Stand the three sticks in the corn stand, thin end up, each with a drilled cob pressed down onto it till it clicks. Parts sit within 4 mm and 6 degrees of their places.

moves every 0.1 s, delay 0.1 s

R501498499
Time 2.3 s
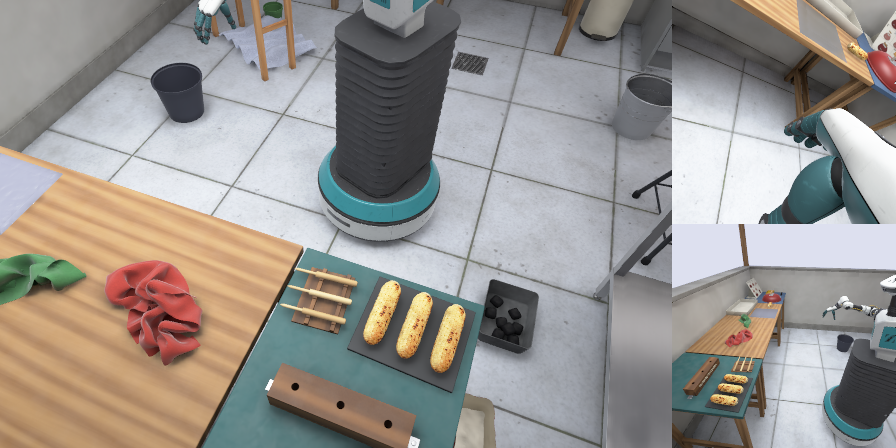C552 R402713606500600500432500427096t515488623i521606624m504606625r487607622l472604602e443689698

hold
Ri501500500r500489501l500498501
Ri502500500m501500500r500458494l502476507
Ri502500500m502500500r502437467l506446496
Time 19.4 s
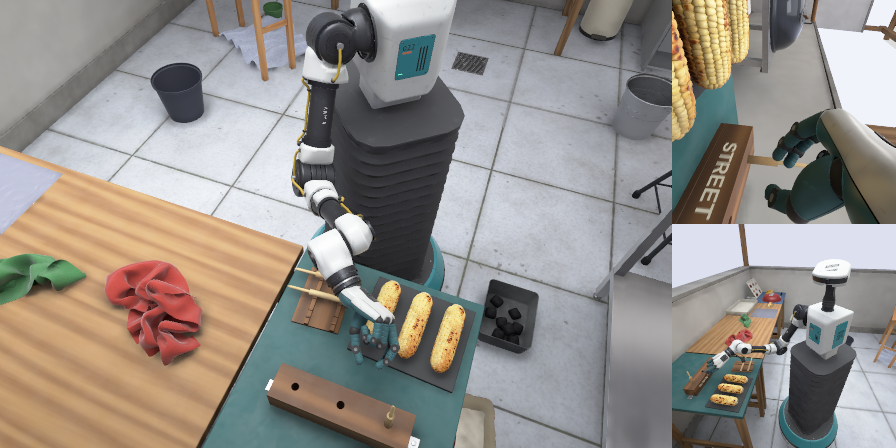C552 R512720337487556418591474467025t515527624i524566625m506567625r490540566l478539559e482723456

R485496536515521481500
R485497535514521481500
R484498534514521481500
R484500532515521481500
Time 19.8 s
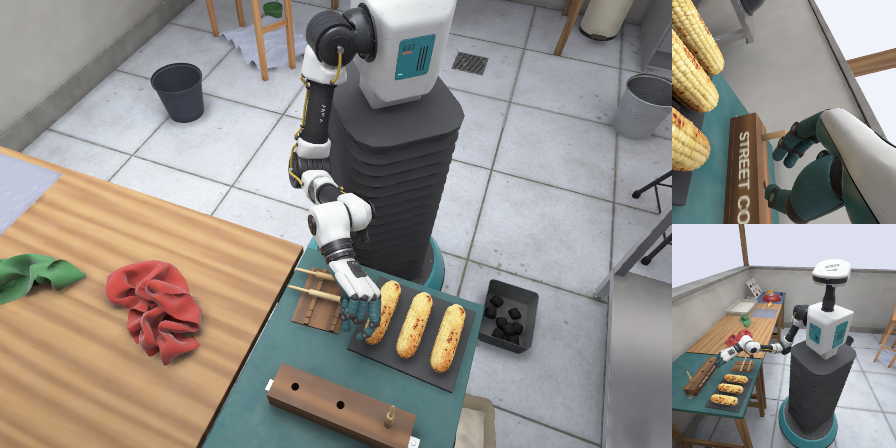C552 R505720352484576437567461437025t515527624i524566625m506567625r490540566l478539559e479726466

R484501531515521481500
R485501531515521480500
R485502529515521480500
R485503527516521481500
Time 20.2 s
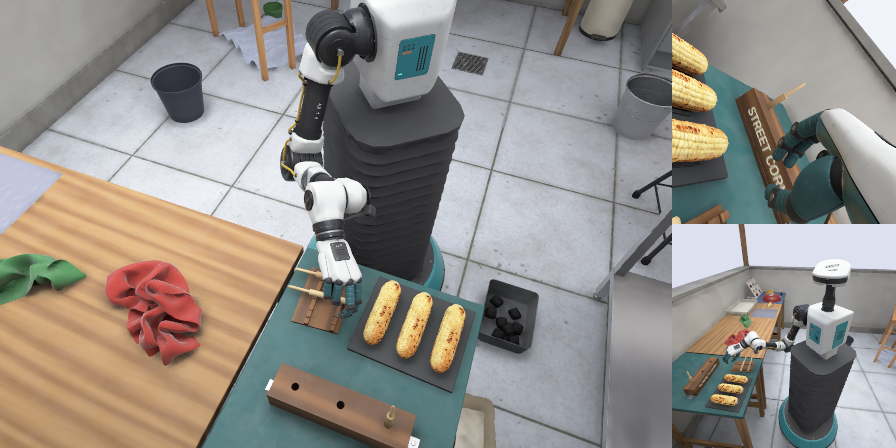C552 R499721365492590458534463414025t515527624i524566625m506567625r490540566l478539559e472726471

R485504525516521481500
R487505523515521481500
R488506522515521480500
R489507519515521480500
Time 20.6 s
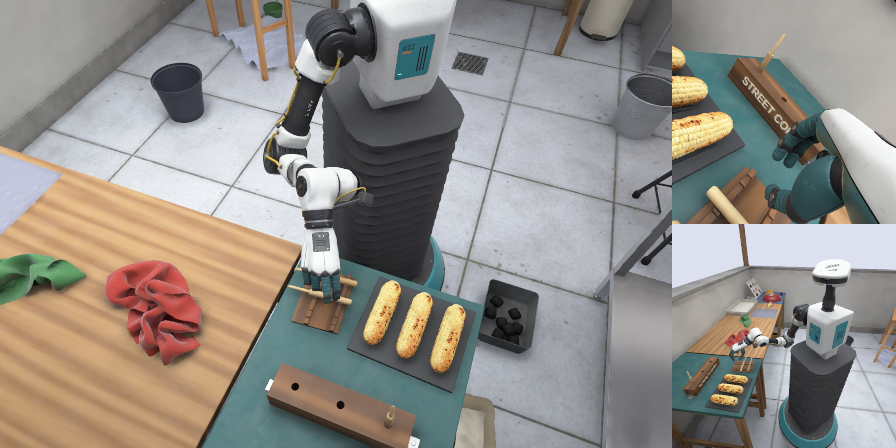C552 R493724376509597479498479402025t515527624i524566625m506567625r490540566l478539559e460722474

R490509515514519482500
R494510510511515486500
R497511505508511490500
R500507502505506494500
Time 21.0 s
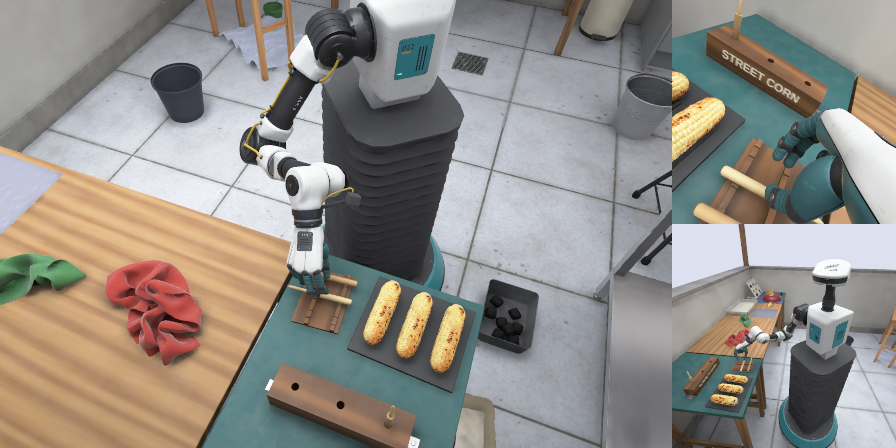C552 R490729381526596491473498404025t515527624i524566625m506567625r490540566l478539559e450716475

hold
hold
hold
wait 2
R502499499
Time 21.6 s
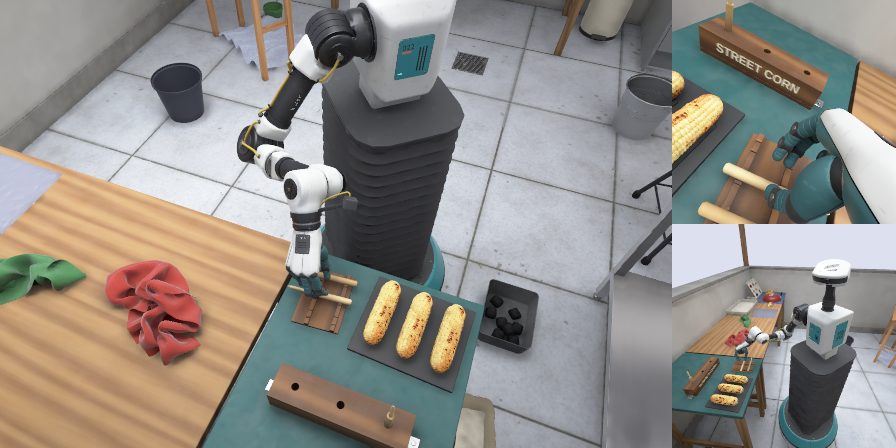C552 R490729381528596492472500404025t515527624i524566625m506567625r490540566l478539559e449715474

hold
hold
hold
R500508501
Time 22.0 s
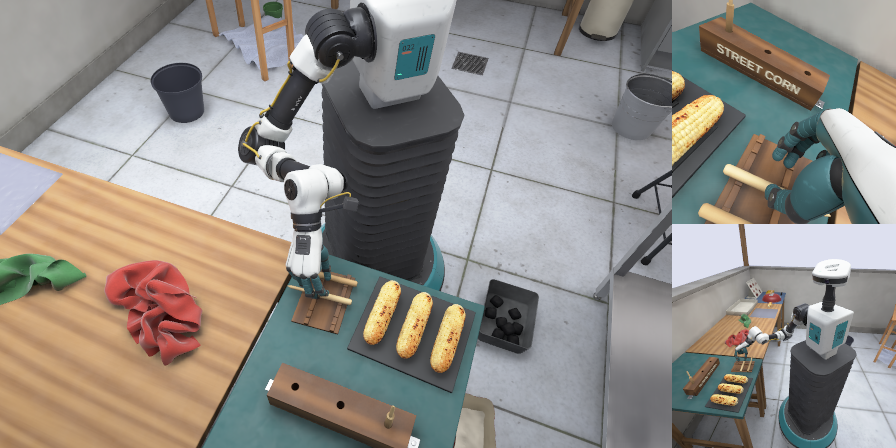C552 R491729380528596492472500404025t515527624i524566625m506567625r490540566l478539559e450715474

R500518501
R500522501
R501519500t500504500i500496500m500495500
R501518500
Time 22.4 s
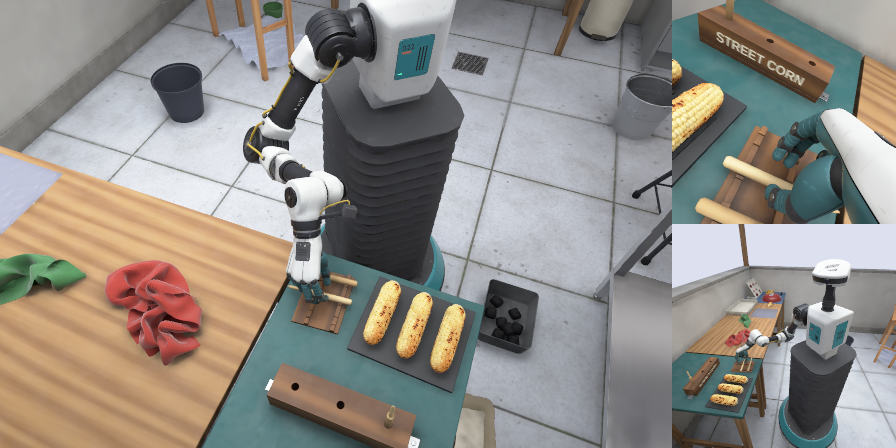C552 R490737380528596492472500404023t515527624i524566625m506566625r490540566l478539559e453718478

R501516501i500496500m500495500
R501509501t500503500i500496500m500495500
Rt500503500i500496500m500495500
Ri500496500m500495500
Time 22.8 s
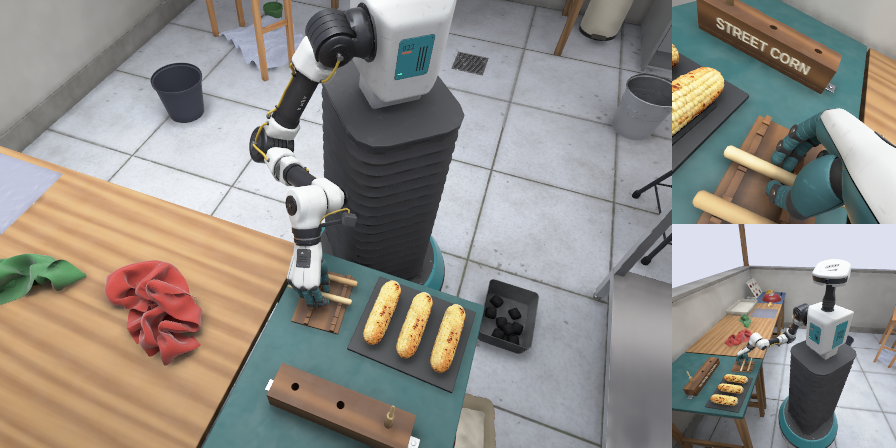C552 R490742381528596492472500404013t515532624i524560625m506559626r490540566l478539559e455720480

Rt500503500i500496500m500494499
Rt500499500i500495500m500500499
Rt500502500i500499500m500498499
Rt500508498i499499499m500497498r500500499l501500499
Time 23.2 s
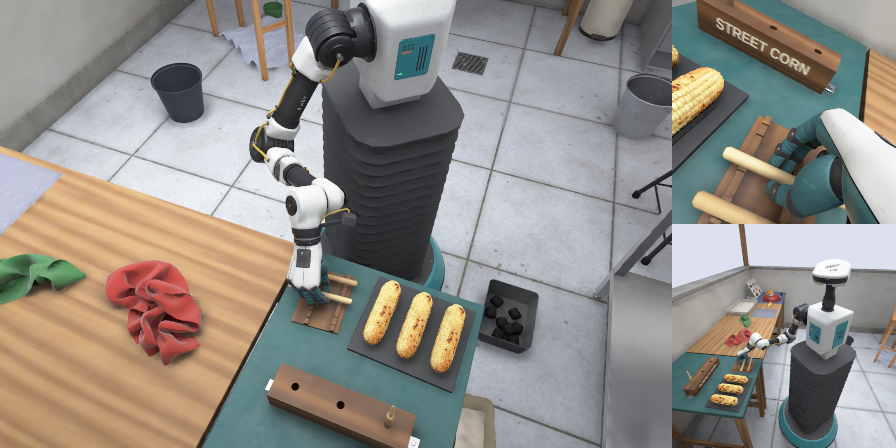C552 R490742380528596492472500404012t515531624i524557626m506558625r490540566l478539559e455720480

Rt501513496i499497498m500494498r500500497l501500497
R501497500t501513496i499496498
R502487498499500501500i499494498m499493497r500500497
R503475494498498503500r500500497l501500498
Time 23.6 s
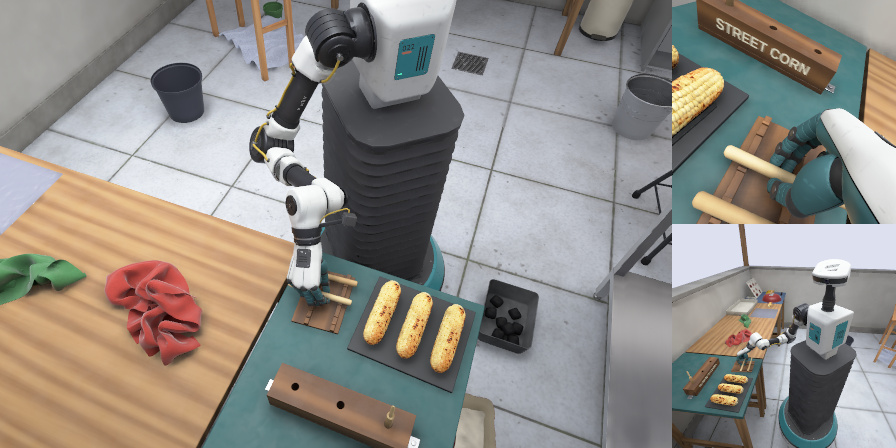C552 R490741380528596492472500404009t516534624i524558625m507557625r490540563l479539557e455720480

R505468483496493511500l501500498
R508466473493487518500m500494498r500500497l500500498
R511470466491484523500r500501497l500500498
R512475463490483525500
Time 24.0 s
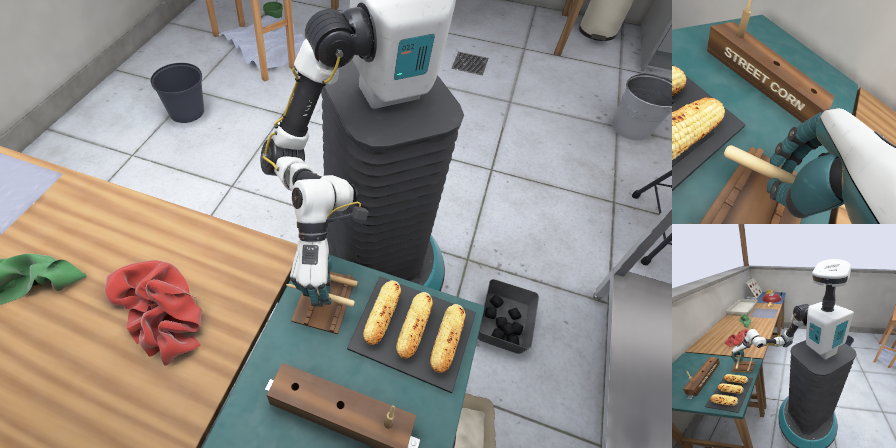C552 R492728370509599485488486402009t516533624i523558625m507557626r490540559l479540554e468723467

R512479462490483525500r500501498l500501498
R510481462490483525500
R509483463490483525500
R510484463489483525500r500501498l500501499
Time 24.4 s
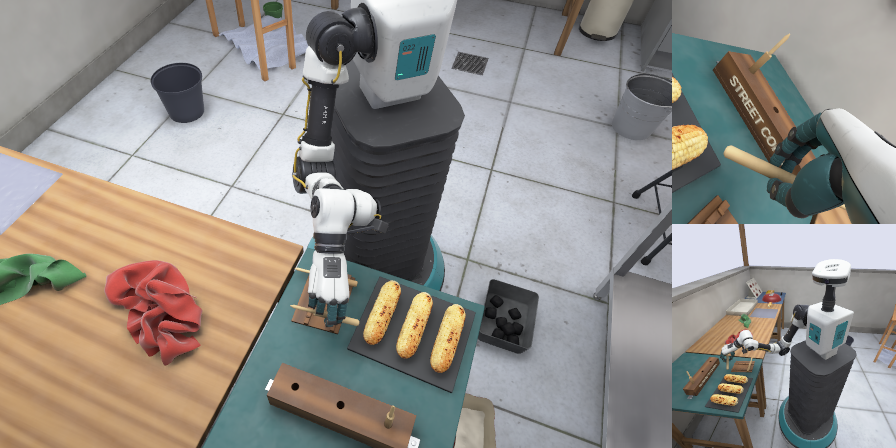C552 R495721353480593471519475405009t516533624i523558625m507557626r490541557l478540552e487723456

R510486463489482526500
R509488463489482526500
R508490464489482525500
R508492466489482525500
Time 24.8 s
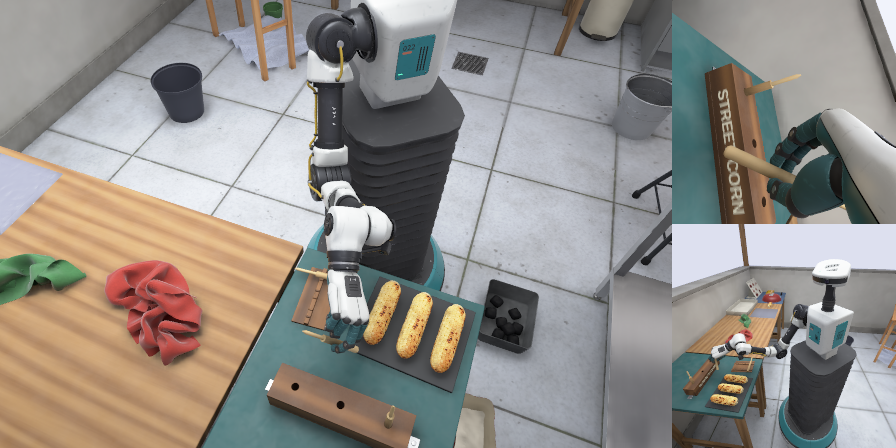C552 R498715337458576450552475418009t516533624i523558625m507557626r490542556l478541551e495720449

R507494468489482525500
R506496470489482526500
R504499474489482525500
R503502477489482524500
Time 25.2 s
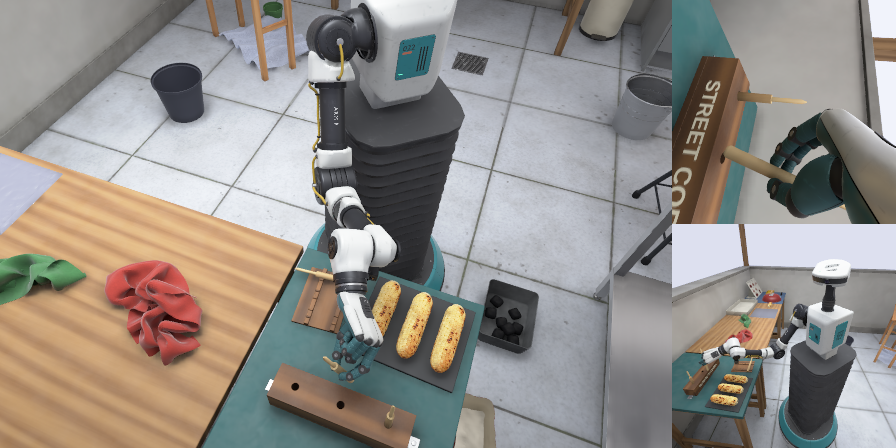C552 R501713323451550429577488438009t516533624i523558625m507557626r490542556l478541551e497718444

R501506484491486519500
R499508491494490514500
R499505497497495508500
R500501500499498503500
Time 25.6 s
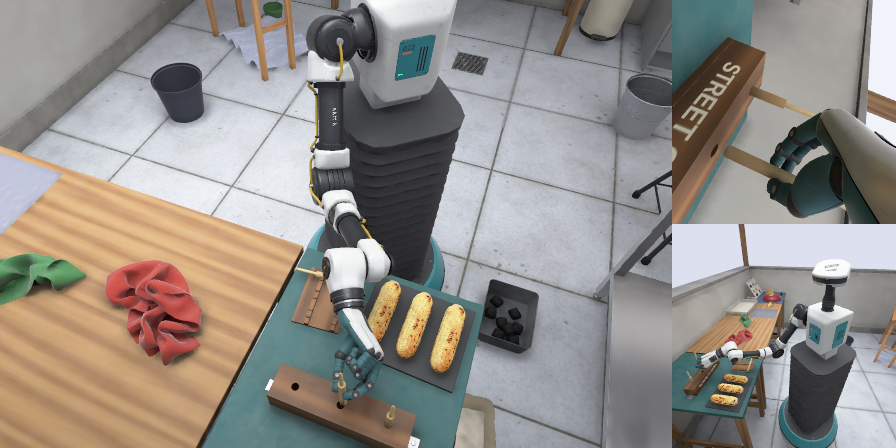C552 R501715317453533418587500451009t516533624i523558625m507557626r490542556l478541551e495717444

hold
hold
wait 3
R500498502
hold
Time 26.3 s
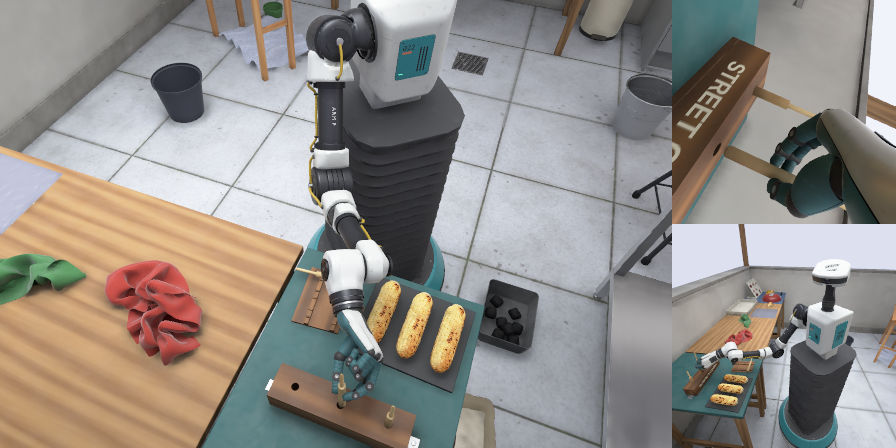C552 R501716317454533418587500451009t516533624i523558625m507557626r490542556l478541551e494717444

hold
hold
R500500501500500501500
R500502501500500502500
R500503501
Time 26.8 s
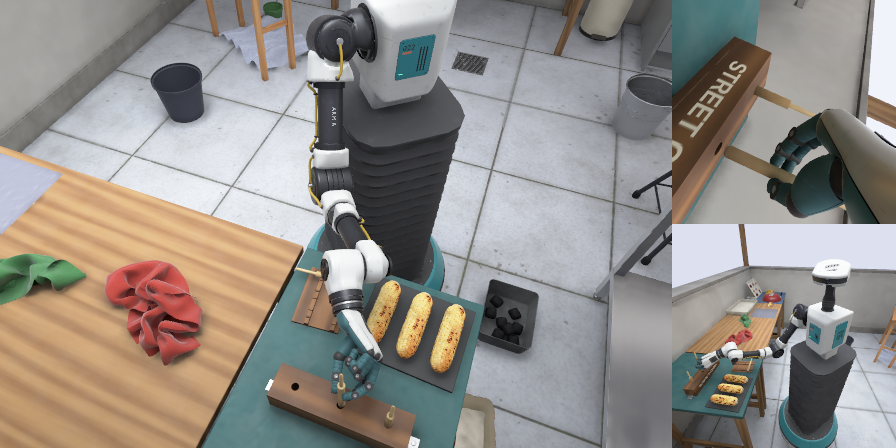C552 R500716317453532418587501451009t516533624i523558625m507557626r490542556l478541551e494718444

R501504501500500501500
R501505501
R501508501
R500510501
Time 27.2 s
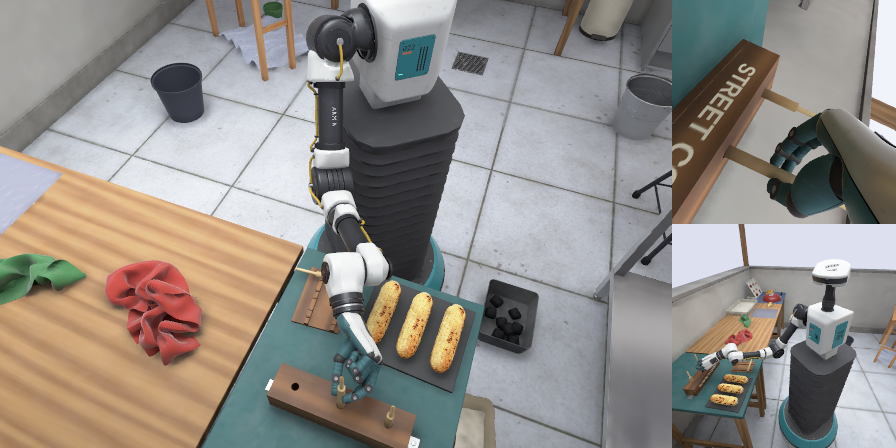C552 R500719317453532418587502451009t516533624i523558625m507557626r490542556l478541551e495718444

R500512501
R500514501
R501515502
R501514502
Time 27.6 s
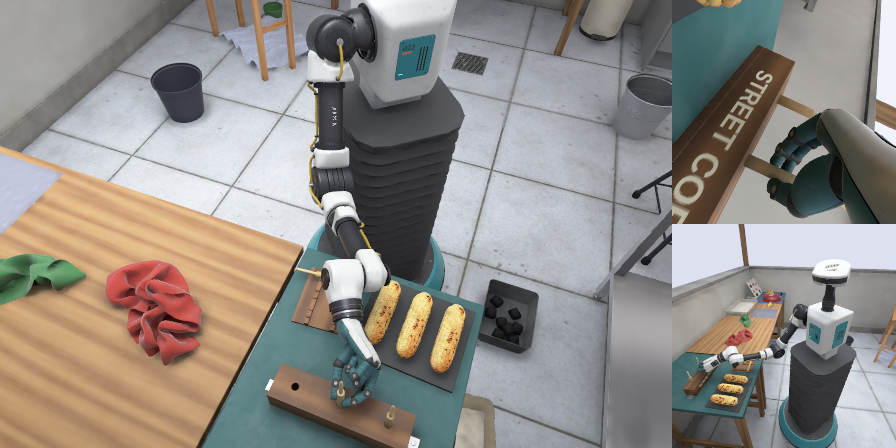C552 R500726317453532418587502451009t516533624i523558625m507557626r490542556l478541551e495719446

R501512501
R500507501
hold
hold
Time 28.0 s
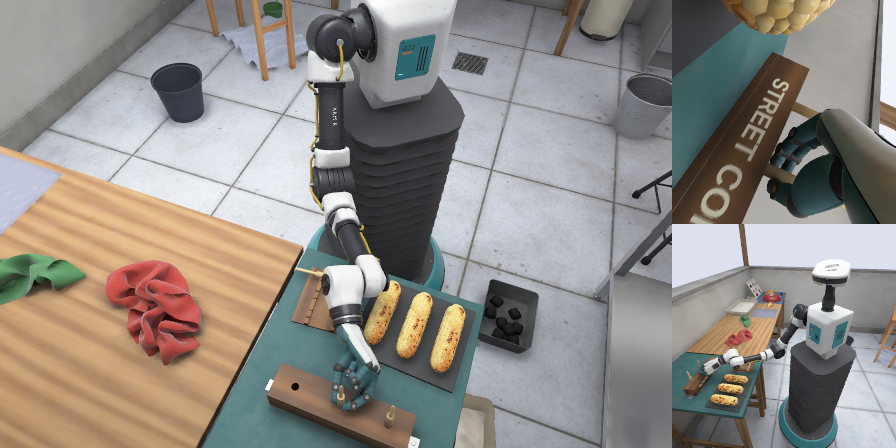C552 R500730317453532418587502451009t516533624i523558625m507557626r490542556l478541551e495719446

hold
Rt500506498i500498499m499497498
R501497501t501500500i500499500m500499500
Rt500498500i500502500m500502500
Rt500496500i500504500m500504500
Rt499493500i500508500m500511500r500499502l500500502
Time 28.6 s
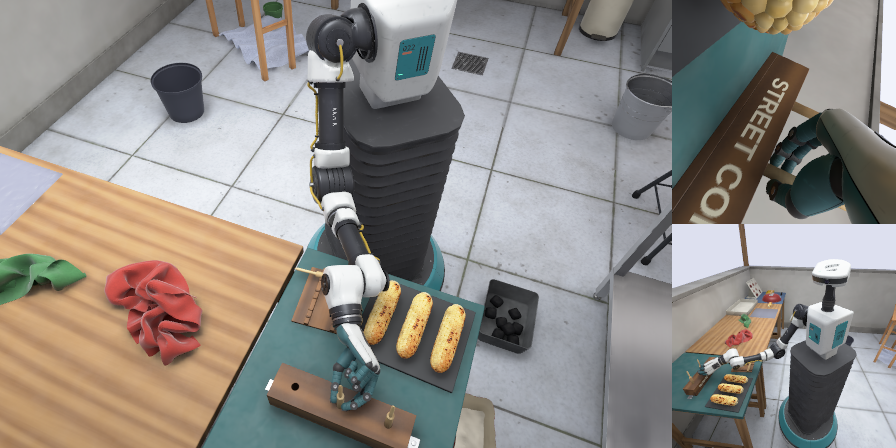C552 R500729317453532418587502451012t516531624i524559625m507558626r490542556l478541551e495719446

Rt499494500m500509500r500499506l500499504
Rt500498500r500499505l500499503
Rl501498504
Rr500500502l501499503
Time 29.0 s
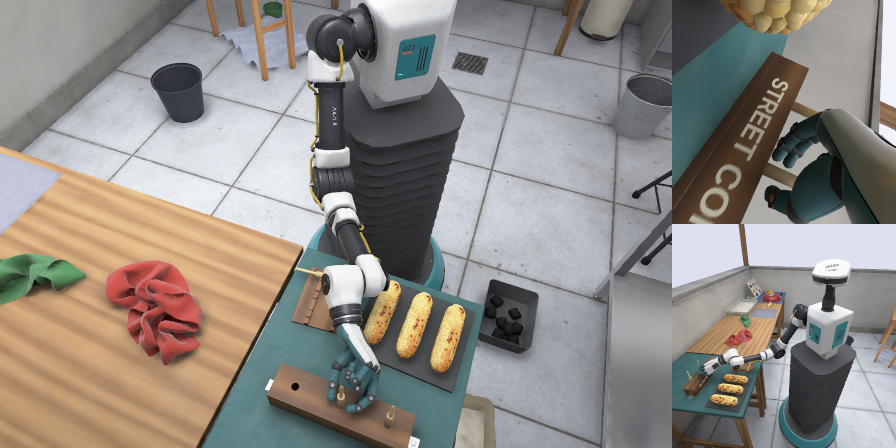C552 R500729317453532418587502451026t515526624i524566625m507567626r490541561l478540555e495719446

R501497501r500500502l501499504
R502493505r500500502l500500502
R505486512r500500502l500500502
R506481524501502497500r500500502
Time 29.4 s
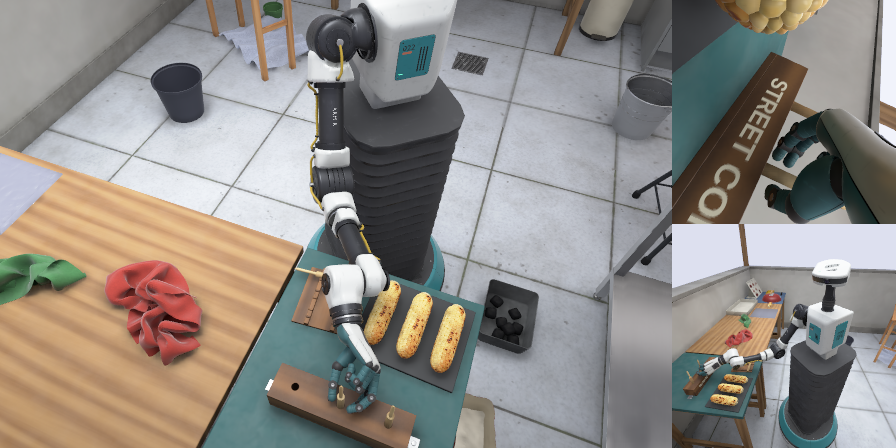C552 R501728318453532418587502451025t515527624i524566625m507567626r490541563l479539559e495720448

R505479536503505492500r500500502
R503481544505509487500
R501484547507513482500
R498488546509516479500
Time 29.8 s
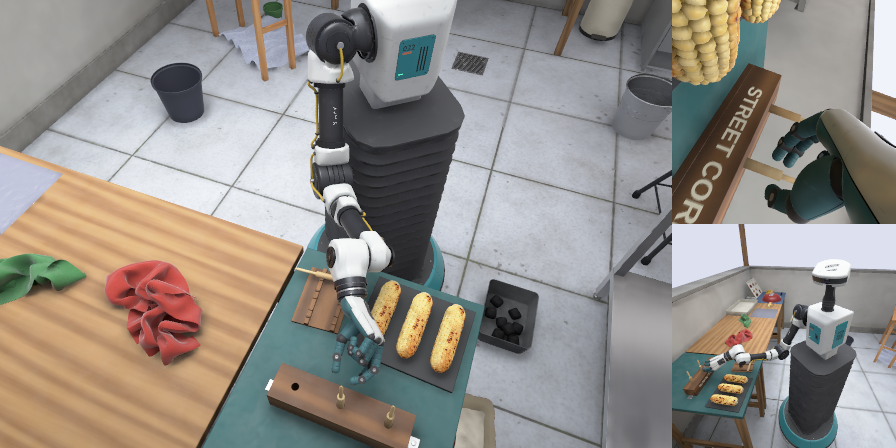C552 R502721333451542424582493444025t515527624i524566625m507567626r490541566l479539560e495725458

R497492544509517477500
R496494543509517476500
R495496543510517476500
R494497542510517476500
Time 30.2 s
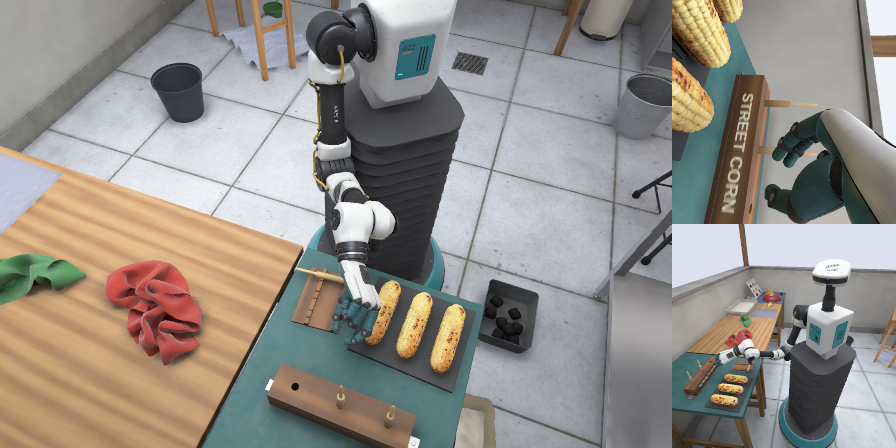C552 R501720352454567442562478425025t515527624i524566625m507568626r490541566l479539560e496728466

R494498541510517477500
R493499540510518476500
R493500538510518476500
R493502536510518476500
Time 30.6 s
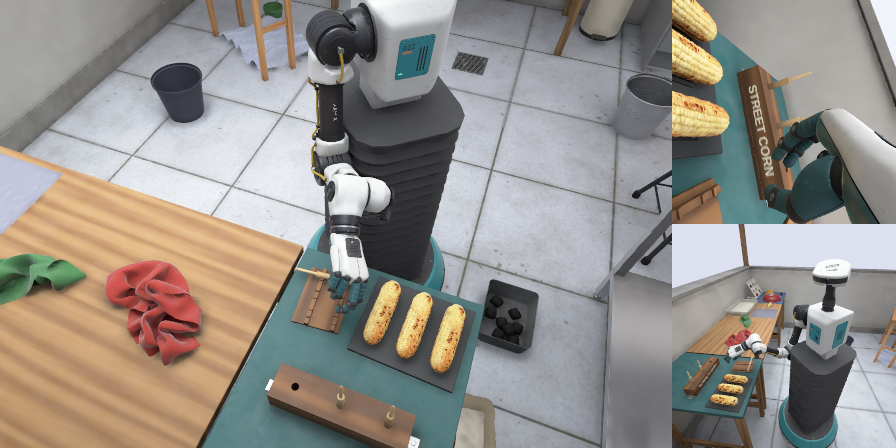C552 R498720369469587462534473410025t515527624i524566625m507568626r490541566l479539560e493729473

R493503534510517476500
R493505532510517475500
R493506530510518475500
R493507527510518476500
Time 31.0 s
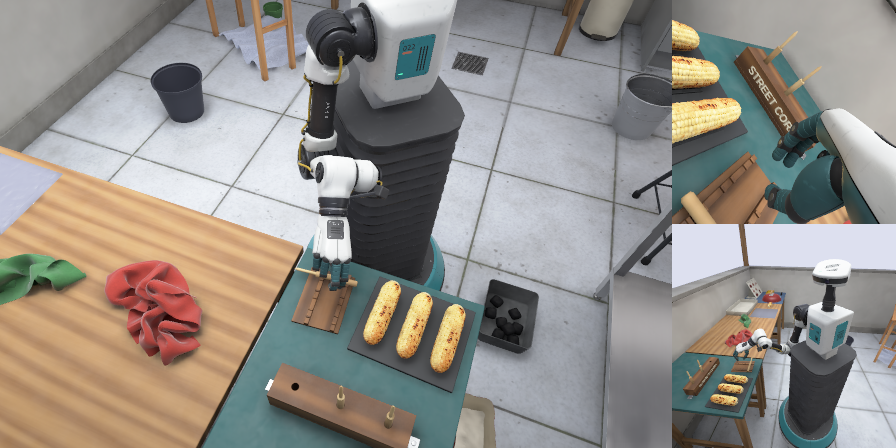C552 R496723383495598479502480402025t515527624i524566625m507568626r490541566l479539560e478728478

R494509523510517476500
R495511517509515479500
R497512510507511484500
R500509505504507490500
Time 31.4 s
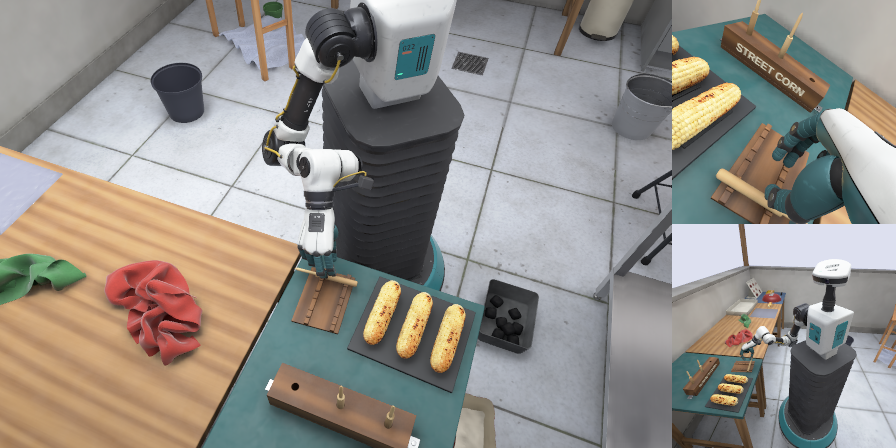C552 R494727392522597491476496403025t515527624i524566625m507568626r490541566l479539560e455720483

hold
R502500500
R502499499500500500500
R501499500
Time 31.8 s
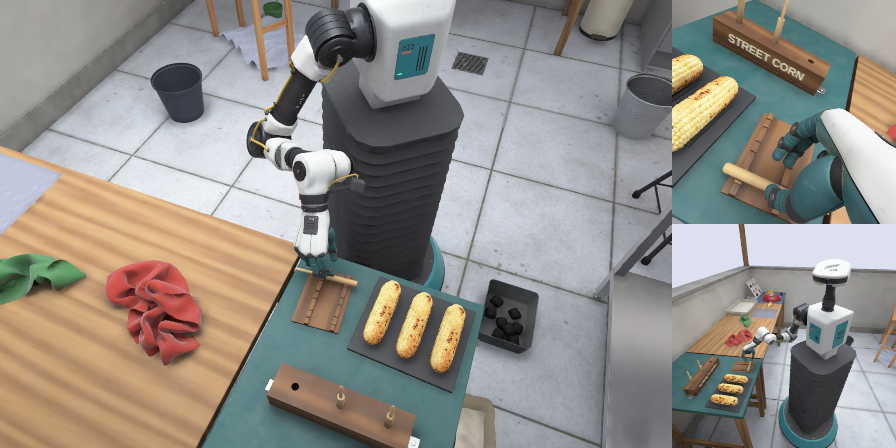C552 R494729393527596492471500404025t515527624i524566625m507568626r490541566l479539560e453719484

hold
hold
R501509500
R501519500
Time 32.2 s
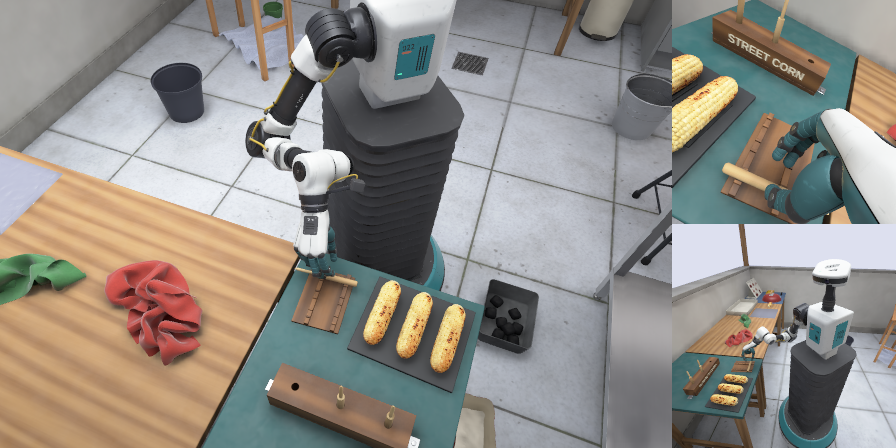C552 R494729393528596492471500404025t515527624i524566625m507568626r490541566l479539560e453719485

R501522500
R501519500t500504500i500495500m500494499
R501517500
R501516500t500504500i500495500m500494500
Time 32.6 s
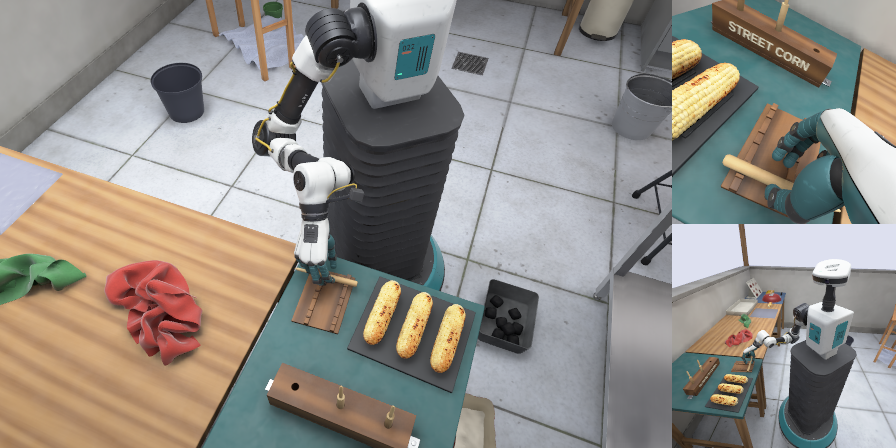C552 R494738393528596492472500404021t515528624i524564625m507565625r490541566l479539560e457721490

R501510500t500503500i500495500m500496500
Rt500503500i500495500m500496500
Rt500503500i500495500m500495500
Rt500499500m500495500
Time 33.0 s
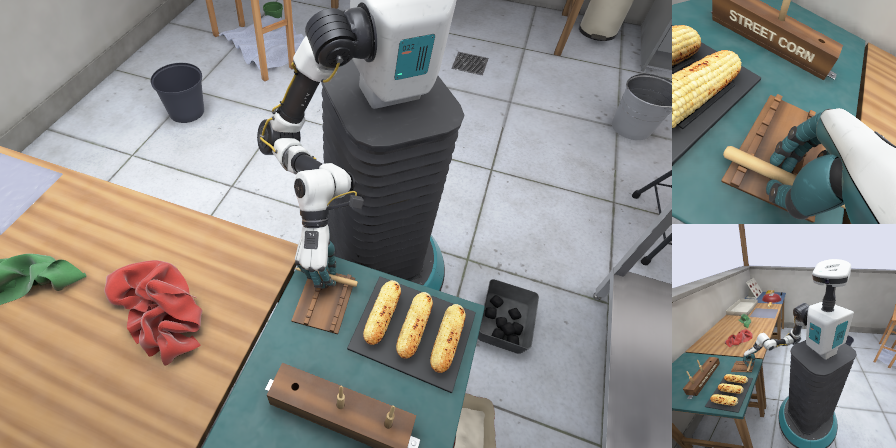C552 R494742393528596492471500404012t515532624i524559626m507559625r490541566l479539560e459722491

Rt500502500i500498500m500499500
Rt500507498i499497498m499499498r500500499l500500499
Rt501513497i499496498m499498498r500500497l501500497
Rt501513496i499495498m499496498
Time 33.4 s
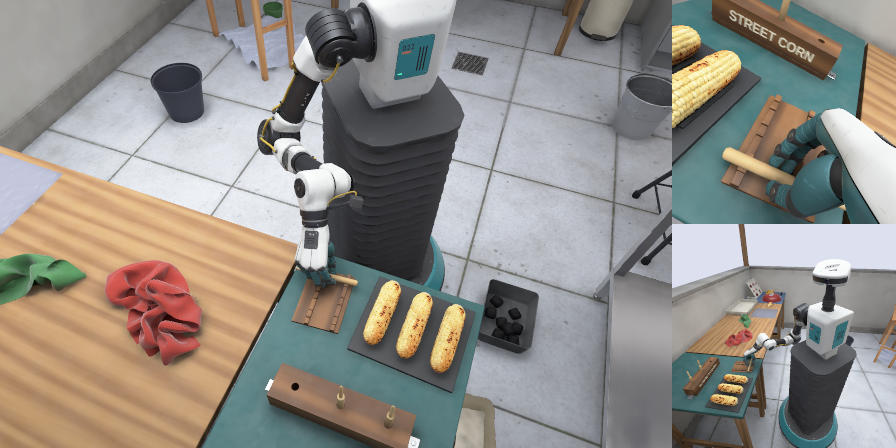C552 R494742393528596492471500404010t515532624i524557625m506558625r490541565l478539559e459722491

Ri499494498m500495498r500500497
Ri499493498m500494498r500500497l501500498
Rl500500498
R501499499r500500497l500500498
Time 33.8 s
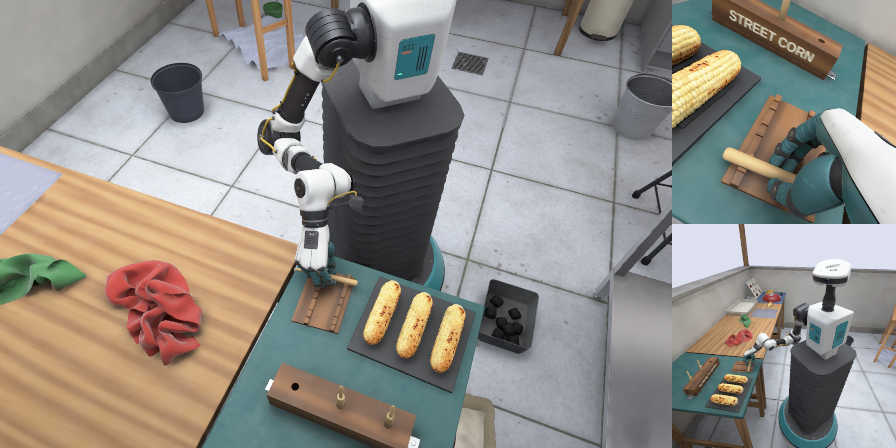C552 R494742393528596492471500404009t515533624i524557625m506558625r490541561l479539556e459722491

Rl500500498
Rr500501497l500501498
hold
hold
